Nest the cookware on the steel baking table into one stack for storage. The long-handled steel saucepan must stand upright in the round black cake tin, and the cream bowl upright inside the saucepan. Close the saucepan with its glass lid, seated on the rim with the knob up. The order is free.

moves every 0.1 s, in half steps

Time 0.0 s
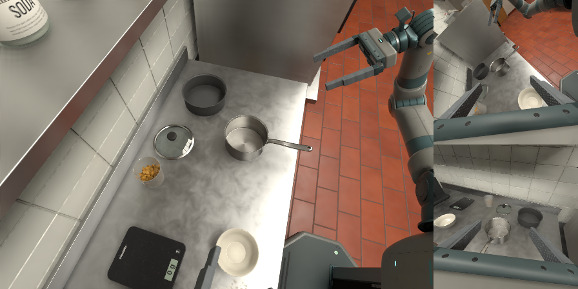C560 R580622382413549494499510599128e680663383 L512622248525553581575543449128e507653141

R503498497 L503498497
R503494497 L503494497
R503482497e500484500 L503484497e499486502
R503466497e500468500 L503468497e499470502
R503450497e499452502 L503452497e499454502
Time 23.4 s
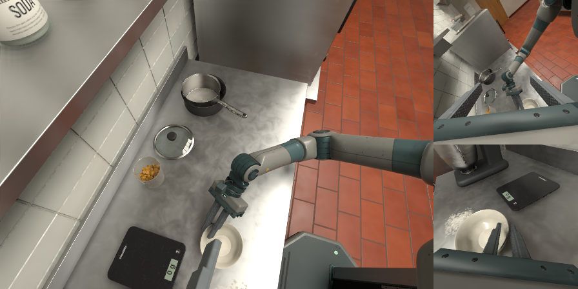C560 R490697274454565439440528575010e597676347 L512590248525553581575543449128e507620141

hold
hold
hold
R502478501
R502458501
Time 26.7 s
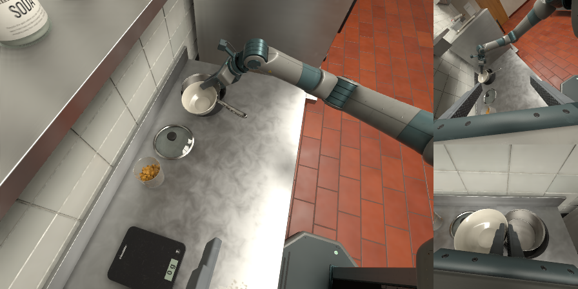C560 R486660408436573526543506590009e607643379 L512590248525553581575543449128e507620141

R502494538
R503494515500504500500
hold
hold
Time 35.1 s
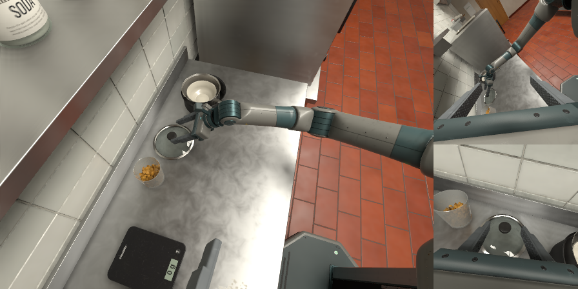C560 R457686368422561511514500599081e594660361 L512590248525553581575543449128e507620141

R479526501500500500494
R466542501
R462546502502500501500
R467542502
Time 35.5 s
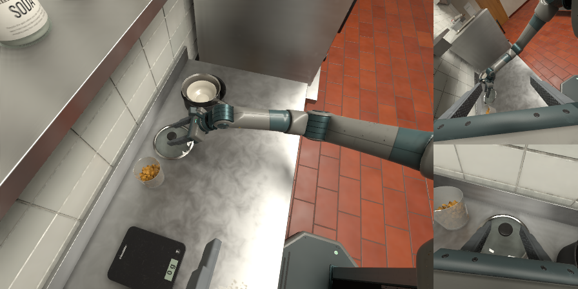C560 R451693369422561511514500599075e590660358 L512590248525553581575543449128e507620141

R477530502
hold
R497502500
hold
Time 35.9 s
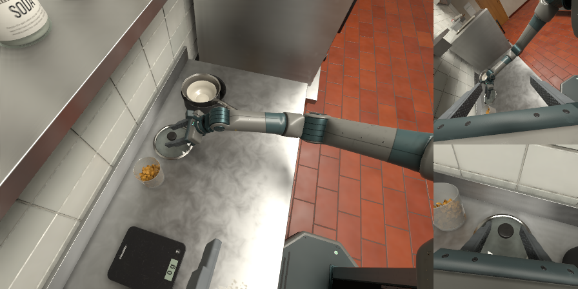C560 R449696369422561511514500599075e587660355 L512590248525553581575543449128e507620141

R501498498500500500460
R501498498500500500460
R503498500500500500460
R503496500500500500490
R503496500500500500490
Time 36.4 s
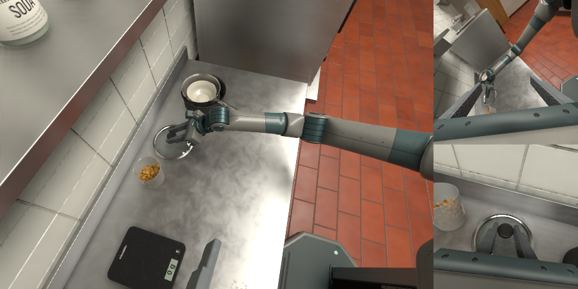C560 R449696369422561511514500599040e587660355 L512590248525553581575543449128e507620141

R503496500500500500490
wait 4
R503478500
R503456500
R501418498
R504388498
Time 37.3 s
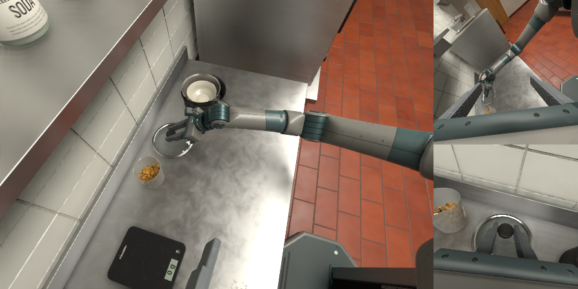C560 R449691369422561511514500599040e587659357 L512590248525553581575543449128e507620141

R504368501
R508362509
R519382534500506500500
R532406559500510500500
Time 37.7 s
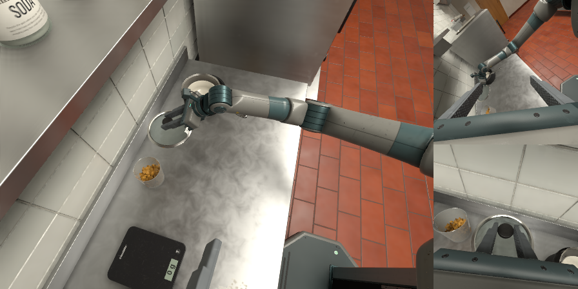C560 R450669371422562512515500599040e585650362 L512590248525553581575543449128e507620141

R535444565500512503500
R532470559500510503500
R521490535
R510494516500504500500
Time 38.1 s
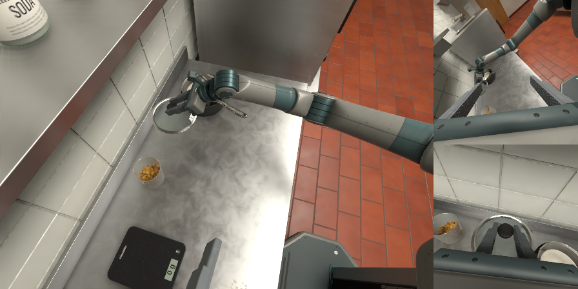C560 R455663381422561516520500598040e589647366 L512590248525553581575543449128e507620141

hold
hold
R503496497
hold
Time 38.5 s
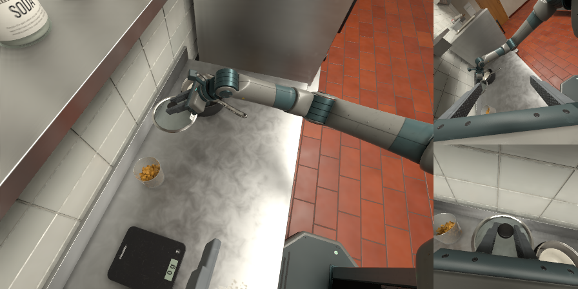C560 R455663382423561517522500598040e589647366 L512590248525553581575543449128e507620141

hold
R504496498
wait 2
R513496516502504501500
R522496536502506501500
R540496568500512500500
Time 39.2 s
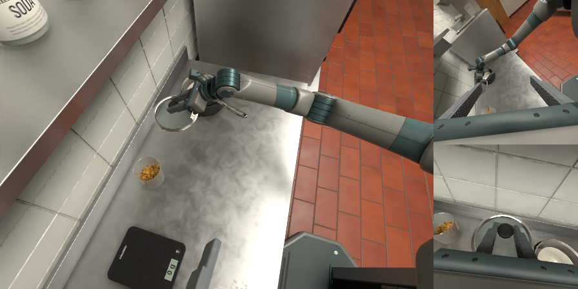C560 R456663384423561519523499597040e590647367 L512590248525553581575543449128e507620141

R549496592500516500500
R558496609500520500500
R561496615500520500500
R563494616500522500500
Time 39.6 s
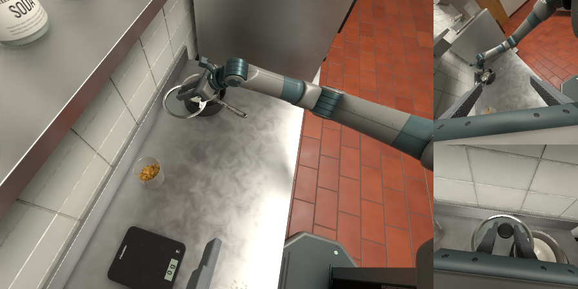C560 R465663401425561526533500594040e597646372 L512590248525553581575543449128e507620141

R563494616502522501500
R563496613502522501500
R559500608502520501500
R547516582500516500500
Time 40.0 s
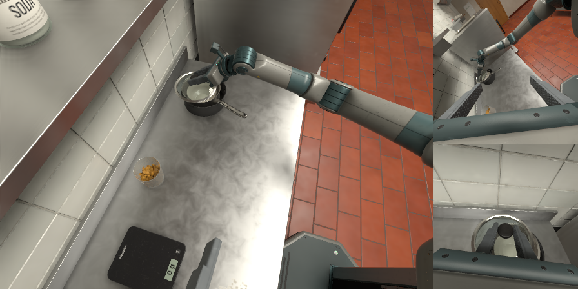C560 R476663421429561535544500590040e604644376 L512590248525553581575543449128e507620141

R531536551
R515544520
R508540506
R503530497
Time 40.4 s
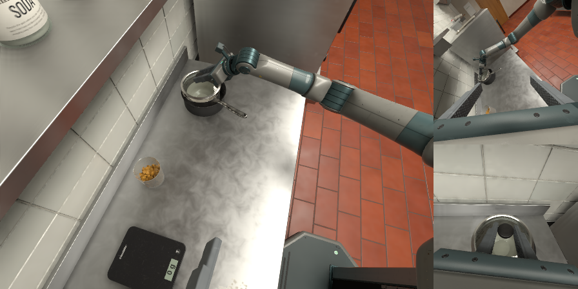C560 R479669428431561538548500588040e606645377 L512590248525553581575543449128e507620141

R503524497
R503514497
R503506497
hold
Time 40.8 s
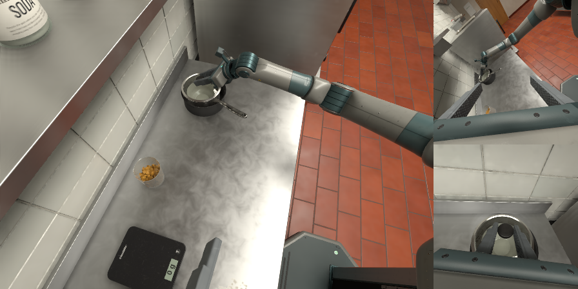C560 R479674428431561538548500588040e606647376 L512590248525553581575543449128e507620141

hold
R503500497500500500530
hold
hold
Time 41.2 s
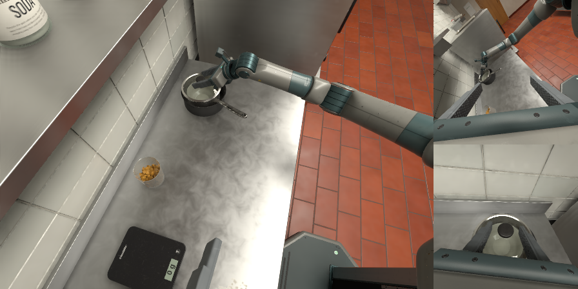C560 R479674428431561538548500588071e606647376 L512590248525553581575543449128e507620141

hold
R507488495500500500506
R517476488
R534454481500500500513
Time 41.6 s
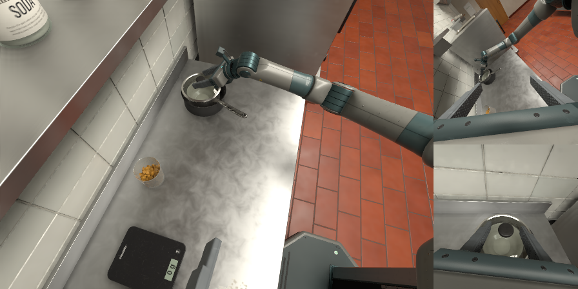C560 R481672427431561538548500588089e607647376 L512590248525553581575543449128e507620141

R550436474
R565418465500500500517
R574410460
R579408456500500500515
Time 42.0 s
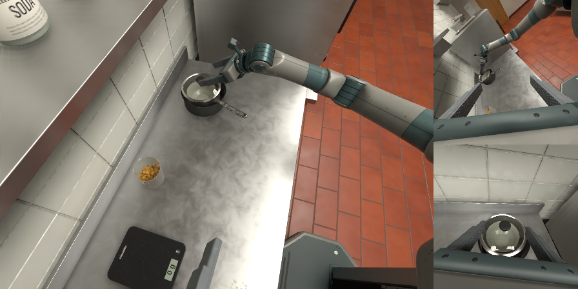C560 R489661422431561539548499588106e617644381 L512590248525553581575543449128e507620141

R578410455
R570420459500500500507
R555438467
R536460478
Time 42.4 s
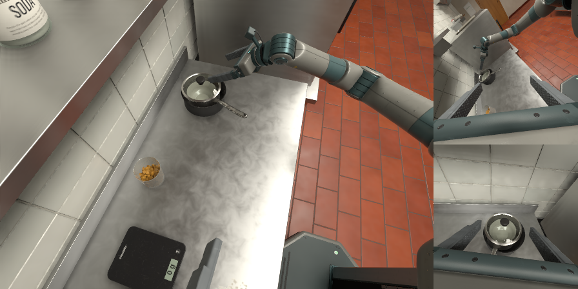C560 R501647416431561539549499587128e627639386 L512590248525553581575543449128e507620141

hold
R507490495
hold
hold
hold
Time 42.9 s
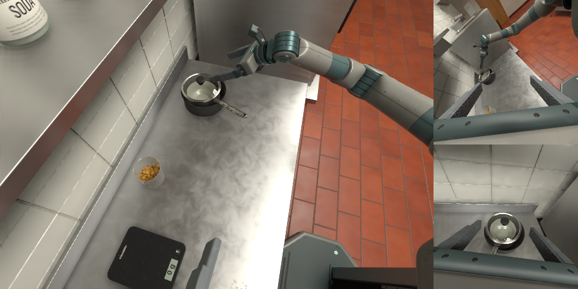C560 R503645415431561539548499588128e628638386 L512590248525553581575543449128e507620141

hold
hold
R501496496
hold
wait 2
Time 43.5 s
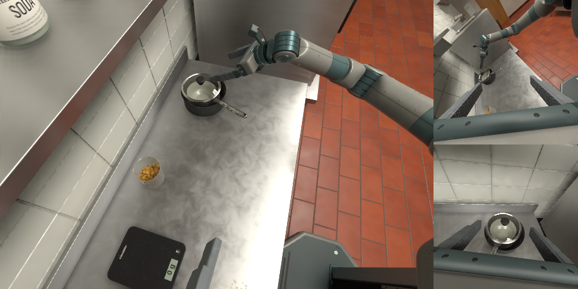C560 R503645414431561539548499588128e628638386 L512590248525553581575543449128e507620141

hold
R501496498
hold
hold
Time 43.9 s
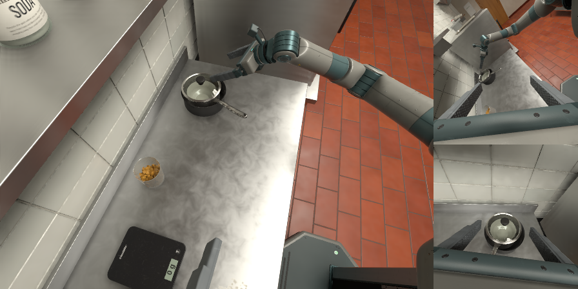C560 R503645415431561539548499588128e628638386 L512590248525553581575543449128e507620141

hold
hold
hold
hold
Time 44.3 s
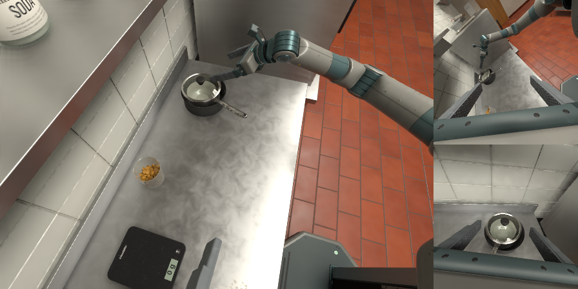C560 R503645415431561539548499588128e628638386 L512590248525553581575543449128e507620141

done
